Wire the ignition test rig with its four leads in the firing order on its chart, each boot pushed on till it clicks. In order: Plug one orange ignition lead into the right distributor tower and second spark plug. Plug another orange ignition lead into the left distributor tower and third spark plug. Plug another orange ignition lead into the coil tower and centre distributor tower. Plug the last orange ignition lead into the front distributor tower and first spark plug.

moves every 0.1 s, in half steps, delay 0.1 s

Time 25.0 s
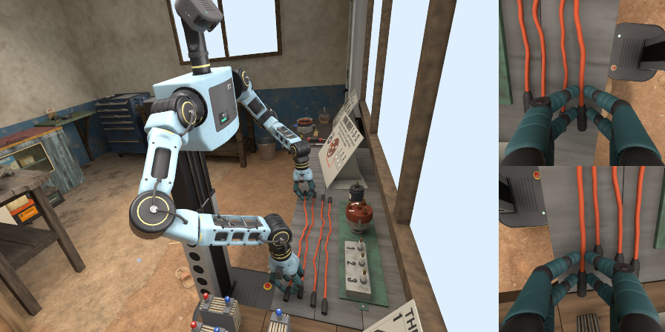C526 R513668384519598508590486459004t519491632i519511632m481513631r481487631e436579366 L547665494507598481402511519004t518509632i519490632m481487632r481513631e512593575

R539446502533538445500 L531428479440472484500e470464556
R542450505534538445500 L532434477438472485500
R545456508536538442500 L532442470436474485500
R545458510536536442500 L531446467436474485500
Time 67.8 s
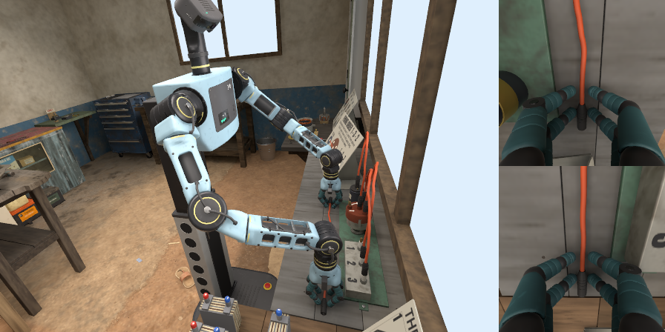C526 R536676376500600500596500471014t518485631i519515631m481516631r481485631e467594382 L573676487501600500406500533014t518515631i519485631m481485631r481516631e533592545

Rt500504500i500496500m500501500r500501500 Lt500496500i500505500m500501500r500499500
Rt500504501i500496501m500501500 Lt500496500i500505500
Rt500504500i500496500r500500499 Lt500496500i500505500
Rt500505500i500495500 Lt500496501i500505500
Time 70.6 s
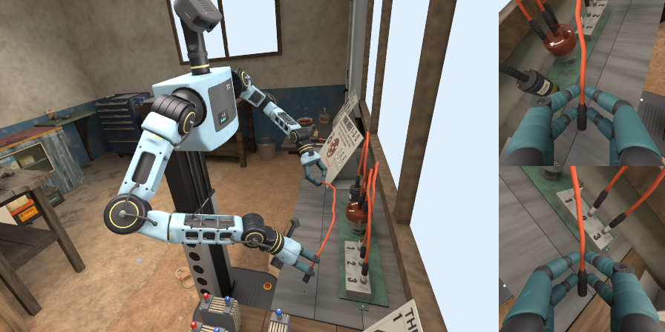C526 R529652386574567508542464416003t518491632i519511632m481514631r481488630e417590385 L561644485528567431404523484003t518510632i519491632m481487631r481513631e513580587

R529472545539532439500 L498460461433480495500
R538472553539530439500 L501460451433480495500
R553472560541526440500 L507462437434482497500
R567474569542522442500 L514464426434482497500
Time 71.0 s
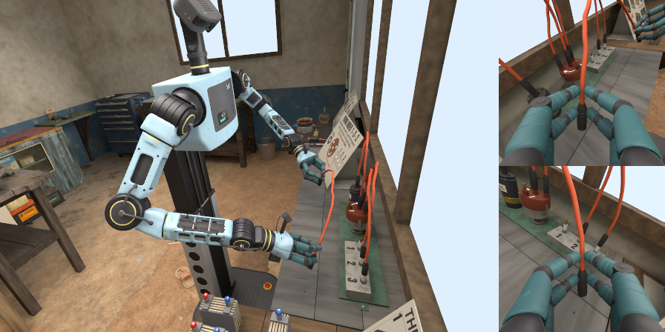C526 R533646393592538505516474405003t518491632i519511632m481514631r481488630e415596394 L560636478538538416408517466003t518510632i519491632m481487631r481513631e508584586

R587476572539518447500 L524466414440484497500
R606478573537516452500 L538468405447486499500
R627480566530510463500 L553472398458490499500
R641484557521506474500 L566478398468494500500
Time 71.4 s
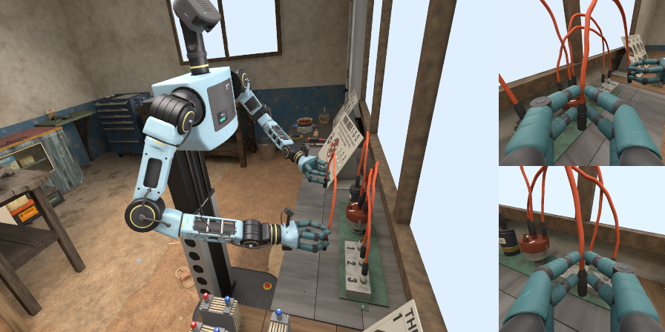C526 R547641403600509500500492400003t518491632i519511632m481514631r481488630e428604400 L563629464546510412411505454003t518510632i519491632m481487631r481513631e509595574

R638488543512502486500 L570486405481496500500
R626492532 L566492419
R597496521 L552496439
R567498512 L536498461
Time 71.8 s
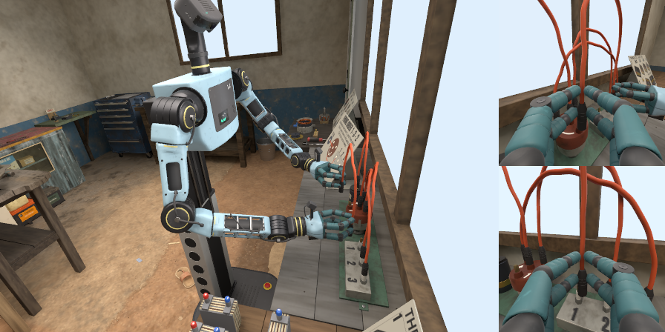C526 R568639409600500498498500400003t518491632i519511632m481514631r481488630e446609405 L574626450548500412412500452003t518510632i519491632m481487631r481513631e515599562

R536500507 L521502481
R518500505
hold
hold
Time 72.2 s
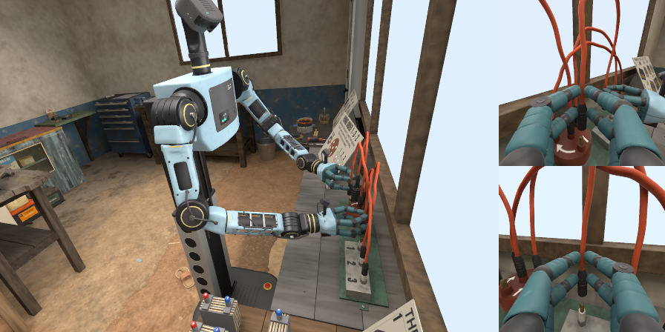C526 R574638410600500498498500400003t518491632i519511632m481514631r481488630e450610406 L576625446548500412412500452003t518510632i519491632m481487631r481513631e517600559

hold
R504504501
hold
hold
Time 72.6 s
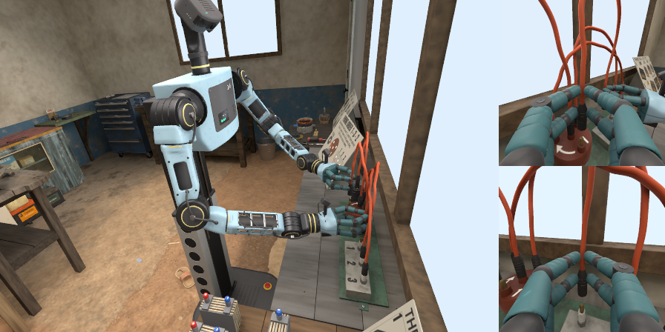C526 R574638410600500498498500400003t518491632i519511632m481514631r481488630e450610406 L577625445548500412412500452003t518510632i519491632m481487631r481513631e517600558

R501504502 L503504501
hold
hold
hold
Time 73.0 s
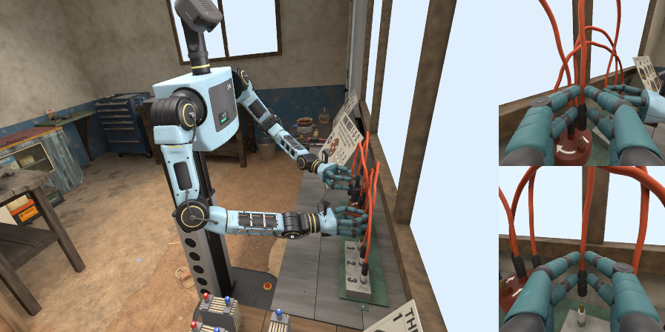C526 R574638410600500499499500400003t518491632i519511632m481514631r481488630e450610406 L576625445548500412412500452003t518510632i519491632m481487631r481513631e517600558

hold
hold
hold
hold
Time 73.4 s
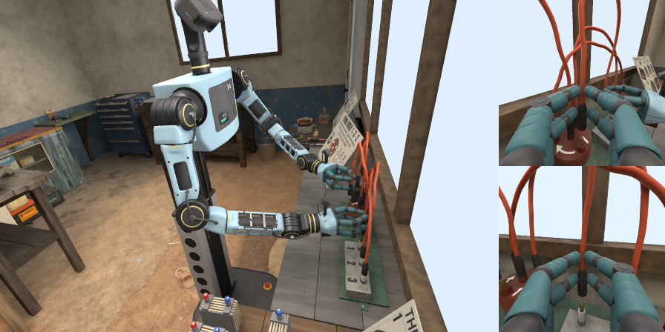C526 R574638410600500499499500400003t518491632i519511632m481514631r481488630e450610406 L577625445548500412412500452003t518510632i519491632m481487631r481513631e517600558

hold
hold
R503514501501502497500 L504516501
R503526501t501521488i500469482m500473485r500526486 L506530500t500479489i500530482m500528484r500472484
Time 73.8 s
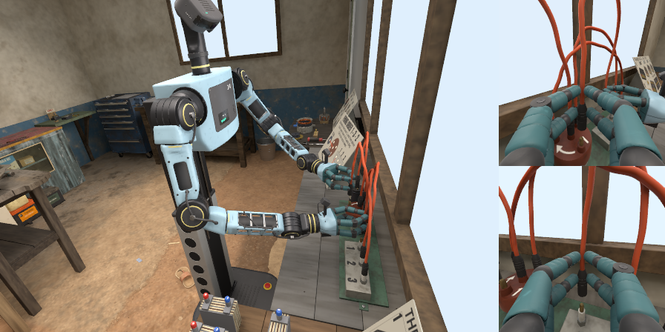C526 R574638410600500498498500400003t518491632i519511632m481514631r481488630e450609406 L576625445548500412412500452003t518510632i519491632m481487631r481513631e517600558

R503538501501500496500t501523487i500468480m500471484r500528484 L506542500497500499500t500478488i500531480m500530482r500470483
R503544501i500467480 L506548500i500532480
R503544501r500528484 L506546500m500530482
R503538501 L504540501
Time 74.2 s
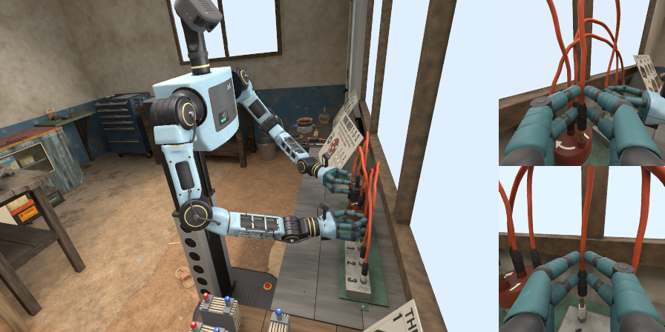C526 R574643410600498498498500400003t518491632i519510632m481513631r481488630e454609404 L577631445548499412412500452003t518510632i519491632m481488631r481513631e519600555

R501532504500500500500 L503534501
R503528501 L503530501
R503530501 L503530501
R504532501 L504534501
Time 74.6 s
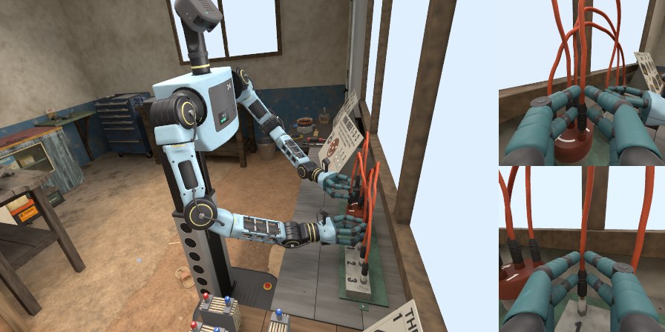C526 R573647410600497498498500400003t518491632i519510632m481513631r481488630e457609405 L577635445548498412412500452003t518510632i519491632m481488631r481513631e519600553

R506530500 L506532500
R504530499 L506532500
R506524498 L508524497
R507514496 L509514495
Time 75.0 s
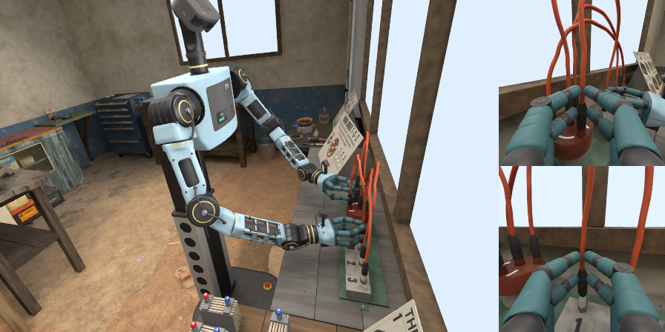C526 R573649411600496498498500400003t518491632i519510632m481513631r481488630e459608405 L576637445548497412412501452003t518510632i519491632m481487631r481513631e521601550

R507506496 L507506496
R505500496 L506500498
hold
hold
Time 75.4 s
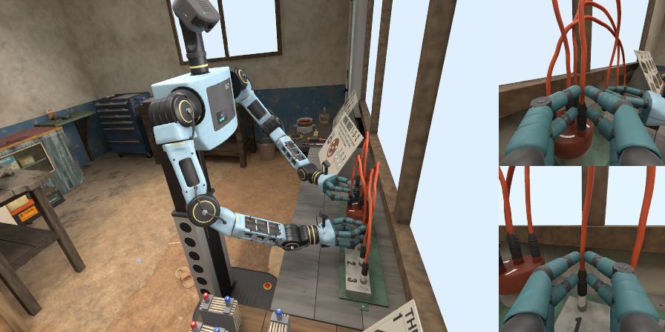C526 R573649410600498498498501400003t518491632i519510632m481513631r481488630e458609404 L577637445548499412412500452003t518510632i519491632m481488631r481513631e520601552

hold
hold
R502502506 B500500500
hold
